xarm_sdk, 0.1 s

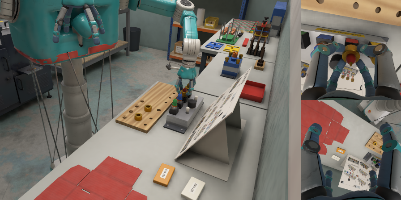R 416 -199 1242, 0 0 -100, 0 100 0, 126, tips 0 -73 123, 72 0 123, 0 72 123, -72 0 123. L 459 302 905, 0 0 -100, -94 34 0, 34, tips 0 24 122, 24 0 123, 0 -23 123, -24 0 123. Base. Camera 1009 -571 1434, -57 65 -50, 73 68 6
right.set_servo_cartesian([416.4, -199.1, 1241.7, 180.0, -0.1, -180.0])
right.set_gripper_position(850)
right.move_thumb(0.0, -72.5, 123.2)
right.move_index(72.4, 0.0, 123.3)
right.move_middle(0.0, 72.4, 123.3)
right.move_ring(-72.4, 0.0, 123.3)
left.set_servo_cartesian([458.5, 302.4, 904.5, -179.8, -0.2, -109.8])
left.set_gripper_position(229)
left.move_thumb(0.0, 24.2, 122.3)
left.move_index(24.1, 0.0, 122.7)
left.move_middle(0.0, -23.2, 123.2)
left.move_ring(-23.8, 0.0, 123.0)
base.move(0.0, 0.0, 0.0)

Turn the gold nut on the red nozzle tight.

right.set_servo_cartesian([416.3, -199.0, 1241.7, 180.0, -0.1, -180.0])
left.set_servo_cartesian([458.6, 302.8, 905.7, -179.9, -0.2, -82.3])
left.set_gripper_position(250)
left.move_thumb(0.0, 24.7, 122.8)
left.move_index(24.3, 0.0, 122.7)
left.move_middle(0.0, -26.2, 123.2)
left.move_ring(-25.3, 0.0, 123.0)
base.move(-0.1, 0.0, 0.0)
